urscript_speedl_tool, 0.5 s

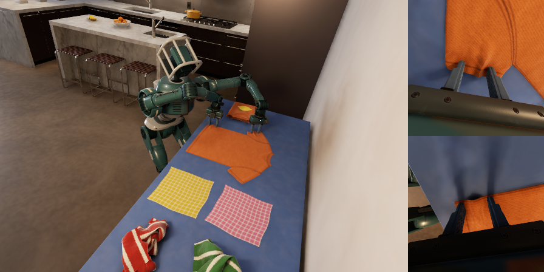R 152 906 1441, 0 100 1, 93 0 -37, 42. L 445 907 1395, -1 100 1, -98 0 -18, 42. Base. Camera 1761, 6 57 82, 100 -10 0

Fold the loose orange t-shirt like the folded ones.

speedl(in_tool([-0.001, 0.011, 0.000, 0.00, 0.00, 0.00]), a=5) # right
rq_move(197) # right
speedl(in_tool([0.001, 0.000, 0.000, 0.00, -0.01, 0.00]), a=5) # left
rq_move(197) # left
set_base([0.000, 0.000, 0.000])
